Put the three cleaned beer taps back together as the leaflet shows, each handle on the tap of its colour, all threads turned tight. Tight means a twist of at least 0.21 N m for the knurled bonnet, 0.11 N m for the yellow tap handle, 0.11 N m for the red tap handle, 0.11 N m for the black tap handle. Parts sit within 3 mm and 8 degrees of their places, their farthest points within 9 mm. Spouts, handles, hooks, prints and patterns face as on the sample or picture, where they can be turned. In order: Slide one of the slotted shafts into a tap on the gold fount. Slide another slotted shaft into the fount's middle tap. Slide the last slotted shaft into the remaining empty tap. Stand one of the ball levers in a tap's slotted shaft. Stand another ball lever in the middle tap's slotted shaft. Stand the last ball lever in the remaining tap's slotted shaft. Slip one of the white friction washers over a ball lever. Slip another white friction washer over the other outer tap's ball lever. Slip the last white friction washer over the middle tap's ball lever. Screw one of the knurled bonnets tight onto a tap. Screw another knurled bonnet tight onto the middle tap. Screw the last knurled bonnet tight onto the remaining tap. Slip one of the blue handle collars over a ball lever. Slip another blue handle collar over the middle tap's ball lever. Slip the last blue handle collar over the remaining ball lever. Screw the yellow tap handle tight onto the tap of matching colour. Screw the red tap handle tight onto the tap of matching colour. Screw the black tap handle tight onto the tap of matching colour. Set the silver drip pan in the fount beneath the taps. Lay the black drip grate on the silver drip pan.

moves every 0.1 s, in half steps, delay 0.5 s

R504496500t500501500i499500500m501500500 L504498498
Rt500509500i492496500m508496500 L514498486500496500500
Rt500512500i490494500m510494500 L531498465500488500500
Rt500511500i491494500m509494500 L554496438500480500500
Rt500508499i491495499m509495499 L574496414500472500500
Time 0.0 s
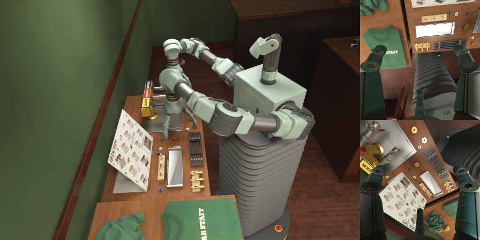C540 R475702560500600500544500410142t500418647i571541647m429541647e507669616 L479689464500600500456500590142t500582647i571459647m429459647e525639411

Rt500506500i491495500m509495500 L587496398500468500500
Rt500505500i491495500m509495500 L593498389500464500500
Rt500506500i490494500m510494500 L595498389500464500500
R502498500t500507500i490494500m510494500 L597498389500462500500
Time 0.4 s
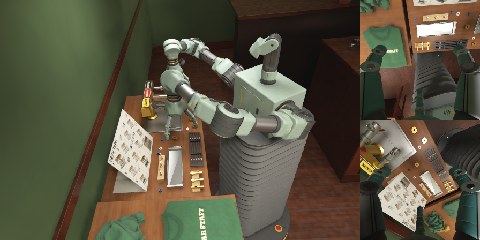C540 R475702560500600500544500410128t500428647i562536647m438536647e507669616 L481689461500600500453500588142t500582647i571459647m429459647e526639409

Rt500508500i490494500m510494500 L597496389500462500500
Rt500508500i490494500m510494500 L597496387500462498500e599520403
Rt500508500i490494500m510494500 L597496387500464498500
Rt500508500i490494500m510494500 L595498387500464498500
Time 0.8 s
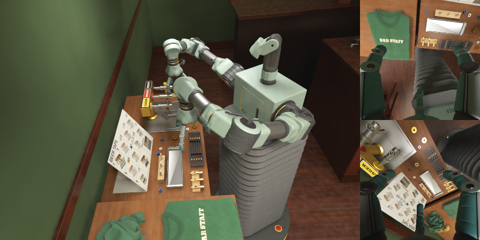C540 R476701560500600500544500410104t500437647i550529647m450529647e507669616 L496689443500600500436500577142t500582647i571459647m429459647e539640388

Rt500508500i489494500m511494500 L595498387500464500500
Rt500511500i489494500m511494500 L597498387500462500500
Rt500512500i489494500m511494500 L597498387500462500500
Rt500512500i491495500m509495500 L597498387500462498500
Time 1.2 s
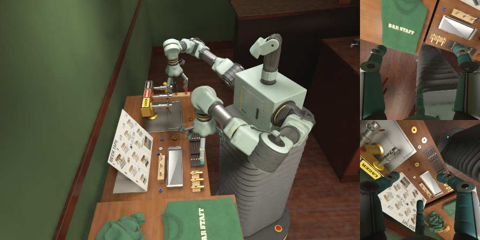C540 R475702560500600500544500410082t500446647i540523647m460523647e507669617 L510689427499600500423499564142t500582647i571459647m429459647e551642375

Rt500512500i495497500m505497500 L595498387500464498500
Rt500513500i497498500m503498500 L595498389498464498500
Rt500501499i497498499m503498499 L589498398498466500500
Rt500507497i488493495m512493495 L580498408498470500500
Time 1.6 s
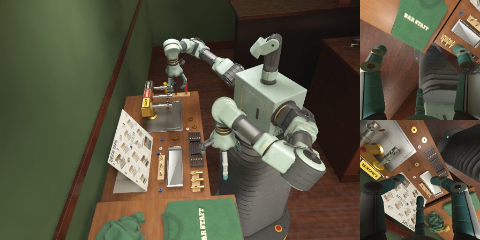C540 R475702560500600500544500410052t500459647i526515647m474515647e507669617 L527689407499600501410499544142t500582647i571459647m429459647e577646360

Rt500505500i499500500m501500500 L564498426500476500500
Rt500509498i492495496m508495496 L549498445500482498500
Rt500516494i484491490m516491490 L531498465500488498500
Rt500500501i504502502m496502502 L518498482
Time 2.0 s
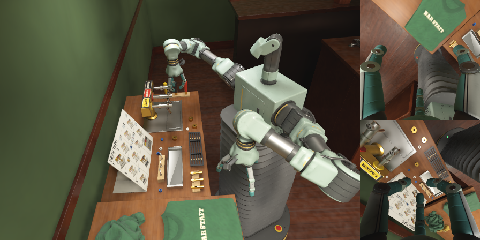C540 R475702560500600500544500410034t500472647i521512647m479512647e507669617 L542689389500600500403500525142t500582647i571459647m429459647e600651354

hold
hold
hold
hold
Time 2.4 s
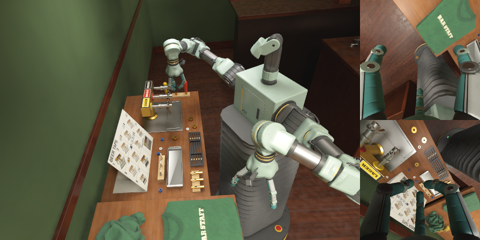C540 R476701560500600500544500410019t500479645i514508644m486508644e507669616 L551689379500600501401499514142t500582647i571459647m429459647e610654353

Ri501501500m499501500
R504496502 L504496502
R506494502
L504496502
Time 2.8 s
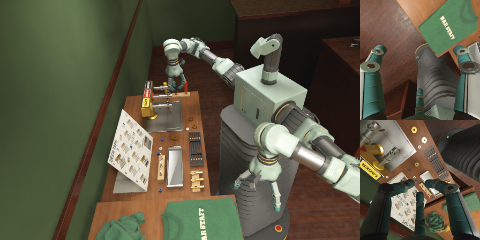C540 R475702560500600500544500410027t500478646i518510647m482510647e507669616 L552689378500600500401500512142t500582647i571459647m429459647e613655353

hold
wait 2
B496499497
B484497490
B468494480
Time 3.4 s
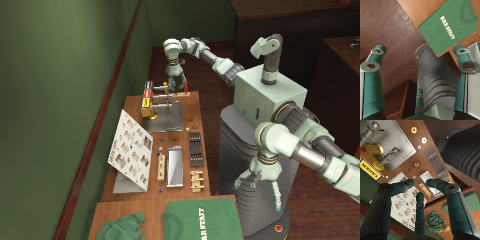C540 R476701560500600500544500410029t500477647i520511647m480511647e507669617 L552688378500600500401500512142t500582647i571459647m429459647e613655353

L514492510 B458492474
B458492474
B468494480
B484497490
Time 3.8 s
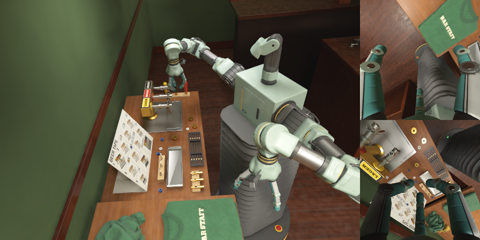C540 R477701561501600500543500410029t500477647i520511647m480511647e508669617 L552689378500600501401500513142t500582647i571459647m429459647e613655354

hold
R475502479
hold
hold
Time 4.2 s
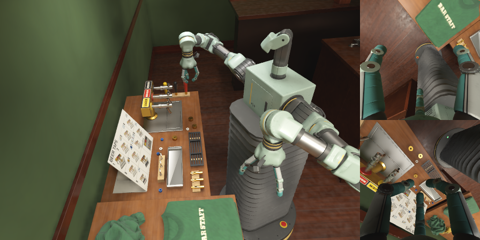C540 R498701580499600499537500407029t500477647i520511647m480511647e529670632 L560687393499600500402499520142t500582647i571459647m429459647e617655361

hold
hold
hold
hold
